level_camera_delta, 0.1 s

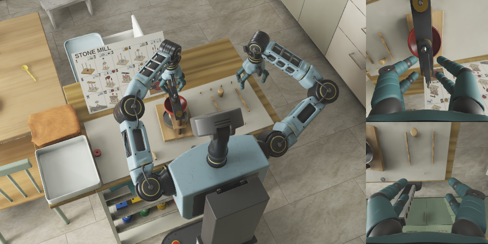R 290 1378 1119, 1 100 0, 93 -1 36, 76, tips 19 -44 129, 19 48 131, -19 48 131, -19 -47 131. L -38 1420 1119, 2 100 -1, -99 2 -15, 36, tips 18 26 131, 19 -26 131, -19 -26 131, -19 26 131. Base. Camera 1649, 0 83 55, 100 -1 0

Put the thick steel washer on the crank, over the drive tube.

R464534469500504501475t500516483i500487487m500487487r500515485 L483475486500530500508t500504500i500496500m500496500r500504500 B500500500
